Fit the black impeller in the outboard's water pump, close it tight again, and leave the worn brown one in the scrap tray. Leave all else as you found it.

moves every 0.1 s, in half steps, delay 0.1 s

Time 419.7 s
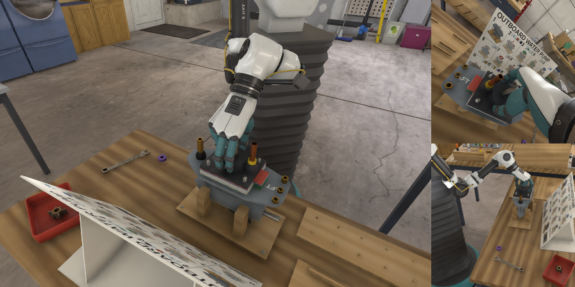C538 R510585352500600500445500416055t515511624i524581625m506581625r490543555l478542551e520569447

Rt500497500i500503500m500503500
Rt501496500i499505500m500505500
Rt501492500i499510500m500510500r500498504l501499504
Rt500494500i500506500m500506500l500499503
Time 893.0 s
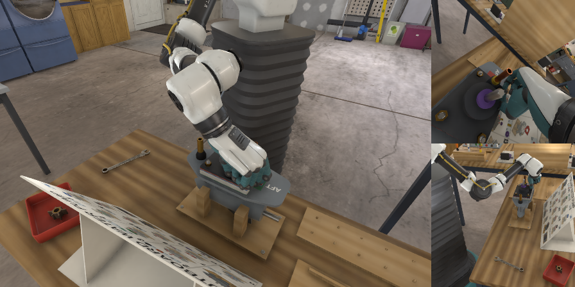C538 R514591338501600500590500457001t518536606i519561607m506543570r490540563l479539557e475551423

R504498499499402502500
R504496501500402500500
R505494504500420500500t499504501i498497502m500500504r500500503l500500503
R504494506500452500500i498502502
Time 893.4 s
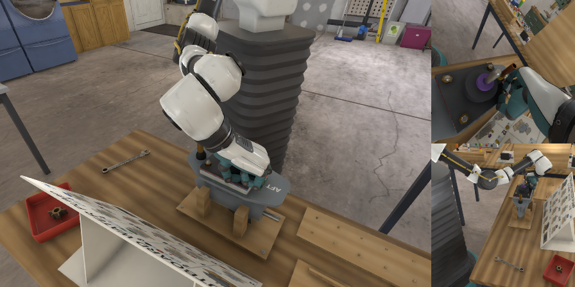C538 R515591338500600500598500518004t518534606i520562606m506543571r490540563l479539557e492541408

R502494505500480500500t500502499i499500500m500500502
R500496506500498500500t501508495i501494496m500500498r500501498l501500498
R501498504500520500500t501513492i502488493m500500497r500500497
R499498502499554502500t501514492i502488494m500500497r500500497
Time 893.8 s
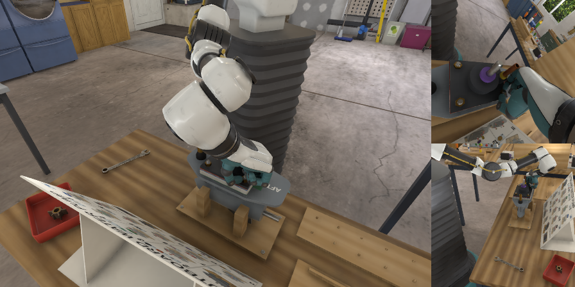C538 R515591338500600501595499532002t518535606i518560607m507543573r490540565l479539558e494540406

R499498502497582501500t501515492m500500497r500500497l501500497
R499498502497598501500m500500497r500500497
R499498502498602499500t501513493i502489495l500500498
R501498503501578498500t501505497i501495498m500500501r500500501l500500501
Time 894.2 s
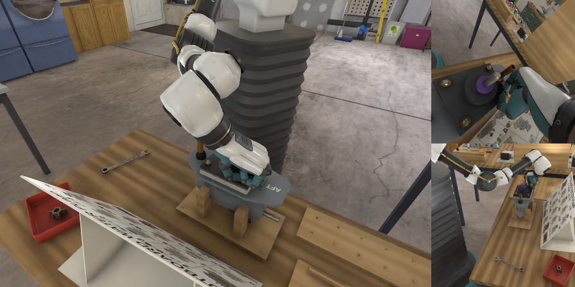C538 R515591338499600500598501481001t518536606i518561607m507543569r490540561l479539555e479549420

R501498503t500499500i500501500
R502498501500484500500t501497501i500502500
R502498501499436502500t500498501l500500501
R504498499498406499500
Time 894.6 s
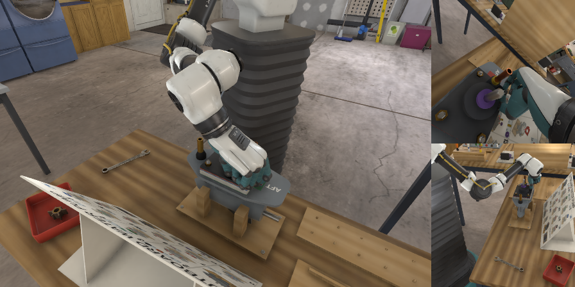C538 R514591338500600501594500466004t518534607i518562607m507543570r490540562l479539556e479549420

R506496502500400500500t500499500
R505496504500410500500
R504496506500442500500t500499500
R502496505
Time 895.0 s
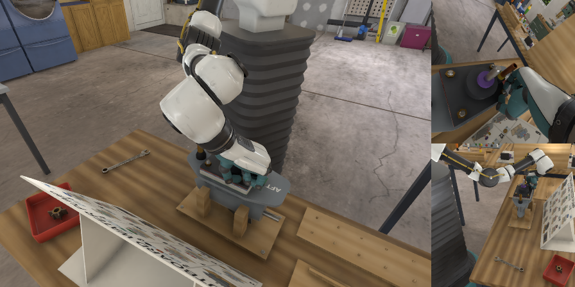C538 R515591338500600500598500520005t518533607i518563607m507543570r490540563l479539557e491542409

Rt500500499
hold
Ri500500501m500500503r500500503l500500502
R501496503500498500500t499504501i500496501m500500504r500500504l500500503
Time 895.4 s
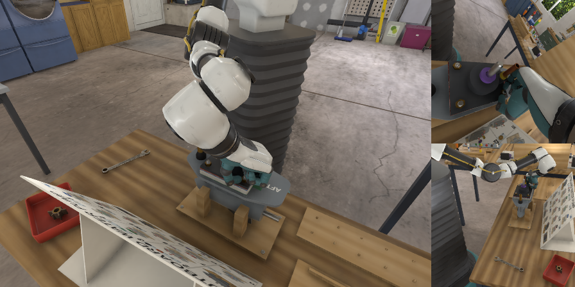C538 R515591338500600500595500530005t518533606i518563607m507543570r490540563l479539557e494540406

R503496503500496500500
R501496503t499502500i500495500
R501496504500500500500t500502498i500497498
R499498502499524502500t501508495i502492495m500500498r500500497l501500498
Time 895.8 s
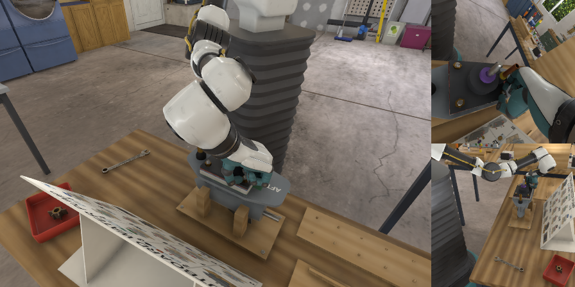C538 R515591338500600500595500532003t518534607i518560608m507543574r490540566l478539560e495539406

R497498501499556502500t502514492i503488492m500500497
R497496503499582502500t502514492i503487492m500500497r500500497l501500497
R496496505498598499500t502514492m500500497r500500497l501500497
R497496508499602497500t502511494i499488493l500500498
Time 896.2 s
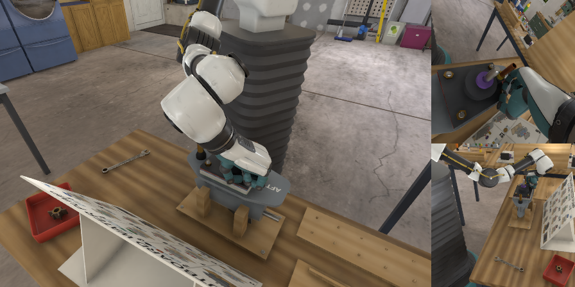C538 R515591338499600500600501496000t517536606i523559607m507543571r490540563l479539557e482547416

R500496506499574497500t501504498i497494497m500500501r500500501l500500501
R502496505501534498500t500499500i499501500
R502496501500474500500t501496501i502503500
R502498501499428502500
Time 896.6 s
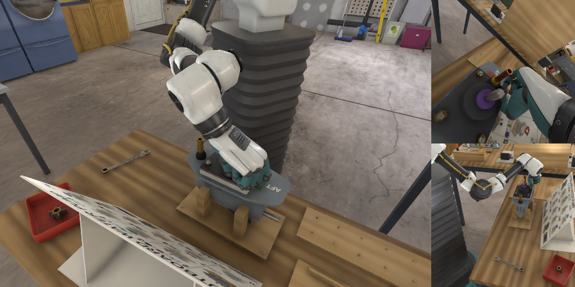C538 R515591338500600501590500457002t517535606i521560608m507543571r490540563l479539557e476550423

R502496501499404502500
R506496502500402500500t500500499
R505496504500414500500t500505500i496500500m500500503r500500503l500500502
R504496506501442498500
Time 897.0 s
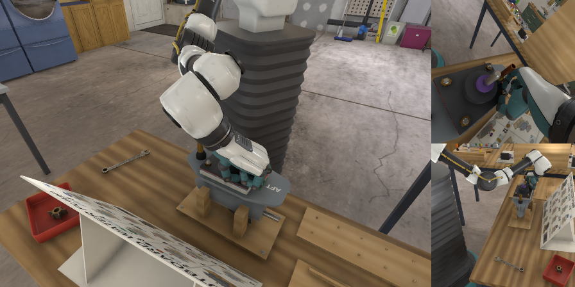C538 R515591338500600500599500514005t518532606i521562608m507543571r490540564l479539557e491542409

R502494505500472500500
Rt500501498i500498499r500501500
R501496504499512502500t501505496i501493497m500500498r500500498l500500498
R499498502499544502500t501511493i502488494m500500497r500500497
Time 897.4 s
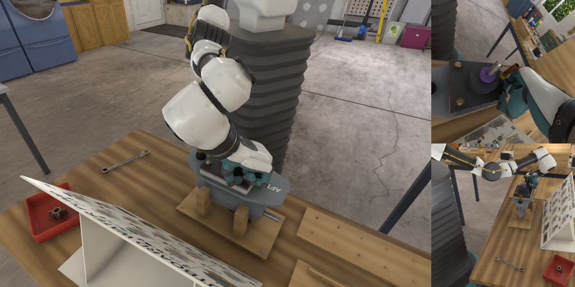C538 R515591338500600501595499532003t517535606i518561607m507543574r491540566l479539559e494539406

R497498503499574502500t502511494i502490495m500500497r500500497l501500497
R497498503498594499500t501510495i502491496m500500497r500500497
R498498506498604499500t501511494i502490495m500500497r500500497l501501498
R500498506499588497500t500505497i501495497m500500499r500500499l500500499
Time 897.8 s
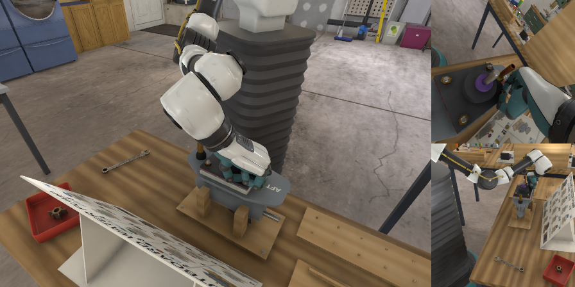C538 R515591338500600500599501486001t518536606i519560607m507543570r491540562l479539556e479549419

R502498505501552498500t500499500i500499500m500500502r500500502l500500501
R503498503500498500500t500497501i499502500r500500502
R503498503499446502500
R502498501499412502500i500502500
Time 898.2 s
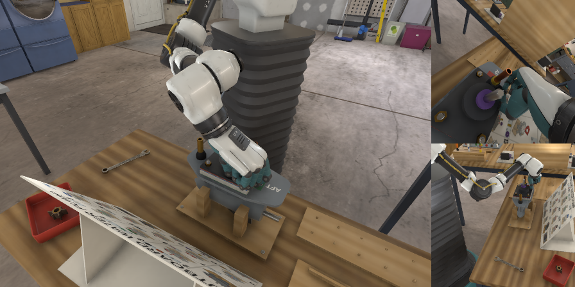C538 R515591338500600501593500463003t518534606i518561607m507543571r491540563l479540556e478550421

R504496499500402500500t500499500
R506496502501404498500t500502500i500497501m499500503r499500503l500499503
R505494504501430498500t500505500i500496501
R502494505500462500500t500499500i500496501l500500502
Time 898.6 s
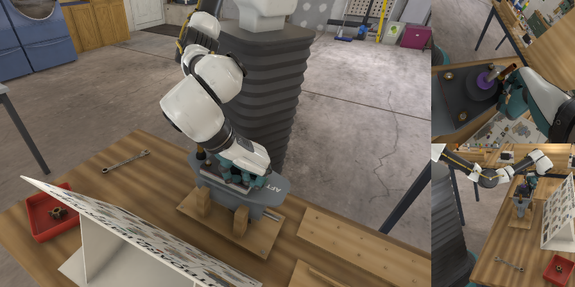C538 R515591338500600500597500523004t518534606i518561608m506543573r490540565l479539558e493540407

R500496506t500504498i500497498r500501500
R500498506499502502500t501510494i502492494m500500497r500500497l500500498
R497498503499530502500l501500497
R497498503499562502500t501509496i501494497m500500497r500500497
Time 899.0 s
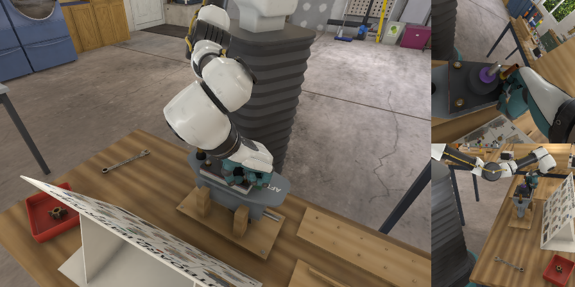C538 R515591338500600501595500531002t517534606i518560607m506543572r490540564l479539558e493540407

R497496503498588499500t501509496i501493496m500500497r500500497l501501497
R499496504498600499500t501510495i501491495m500500497r500500497
R499496504499598497500t501507496i501493496r500500499l500500499
R501496504499568497500t501502499i501498499m500500501r500500501l500499501
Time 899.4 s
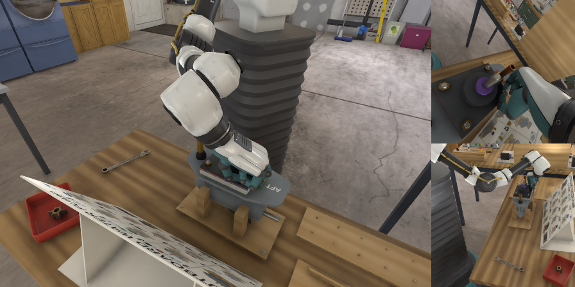C538 R515591338499600500597501476001t517535606i518560607m506543568r490540561l479540555e478550421

R501496503498522499500t501498500i500501500m500500502r500500502
R504496501500466500500t501497501i500502500m500500502l500500501
R504498501499424502500t500497501
R504496499500404500500t500498500
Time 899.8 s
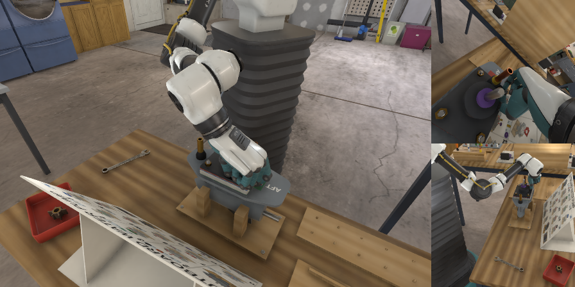C538 R515591338500600500593500464004t517534606i518562607m506543570r490540562l479539556e477550422

R504496501500402500500
R505494504500418500500t500505500i500496501m500501504r500500503l500500503
R504494506500448500500t500504501
Ri500496501
